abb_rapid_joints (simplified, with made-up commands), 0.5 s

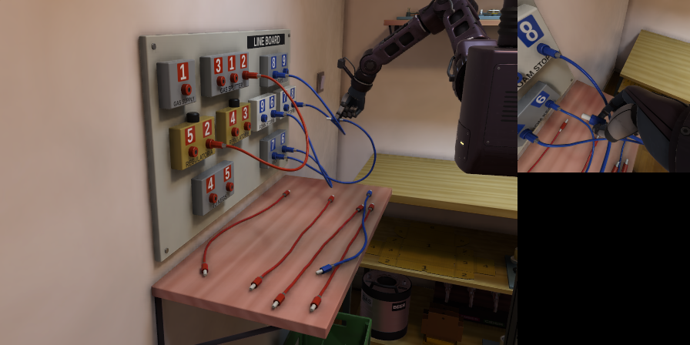R joints -1 122 -39 97 108 -29 109, 386 -549 255, 51 35 -79, -9 -89 -45, 3, tips 13 28 104, 14 50 105, 5 38 53, -9 37 47, -18 35 43. Torso joints 821. Base. Camera 298 962 547, 21 -93 -30, -98 -22 0
MoveAbsJ [-1.2,122.3,-38.7,97.3,107.7,-29.3,108.6], v10, fine, tool0;
g_MoveTo 3.1;
Set_thumb [13.0,27.9,104.3];
Set_index [13.9,49.8,105.3];
Set_middle [5.5,37.5,52.5];
Set_ring [-8.6,36.5,46.5];
Set_little [-18.3,35.0,42.9];
Set_torso [820.6];
Set_base [0.0,0.0,0.0];

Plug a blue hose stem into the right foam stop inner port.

MoveAbsJ [-35.7,123.0,-1.1,68.2,120.7,-47.8,109.3], v400, fine, tool0;
g_MoveTo 0.0;
Set_thumb [18.8,57.2,89.6];
Set_index [19.7,19.9,88.6];
Set_middle [5.4,37.6,52.5];
Set_ring [-8.7,36.7,46.1];
Set_little [-17.7,34.3,43.0];
Set_base [0.2,0.0,0.0];
